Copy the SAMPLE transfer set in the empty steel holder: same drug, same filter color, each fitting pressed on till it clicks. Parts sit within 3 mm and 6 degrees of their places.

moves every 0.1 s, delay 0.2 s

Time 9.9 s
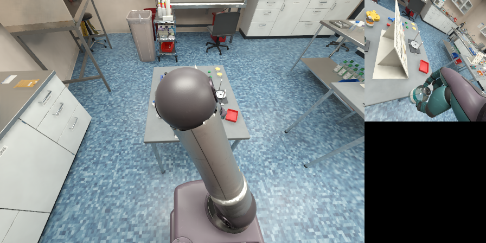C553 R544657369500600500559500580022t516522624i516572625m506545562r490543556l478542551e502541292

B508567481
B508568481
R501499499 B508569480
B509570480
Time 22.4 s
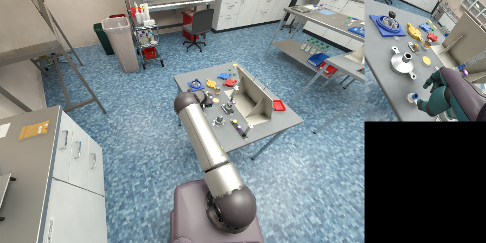C553 R544702433499600500570500572017t515524624i515569626m506543574r490540566l479539560e505597342

R501530499
R501524499
R501515499
hold
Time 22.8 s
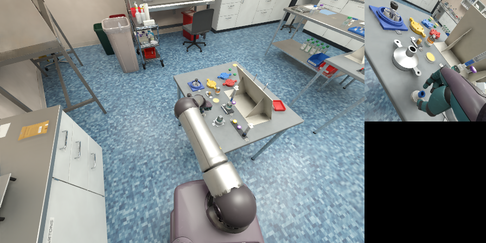C553 R544712433500600500570500572017t515524624i515569626m506543574r490540566l479539560e505606343

hold
hold
hold
Rt500506500i500494500
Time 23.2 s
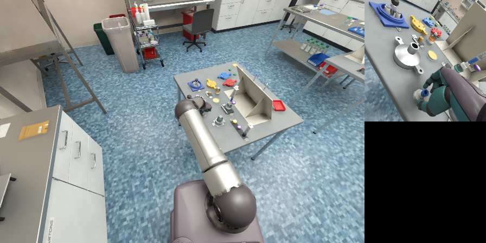C553 R544715433500600500570500572017t515524624i515569626m506543574r490540566l479539560e505609344

hold
Rt500505500i500493500
Rt500505500i501493500
Rt500504500i501493500
Rt500505500i501493500
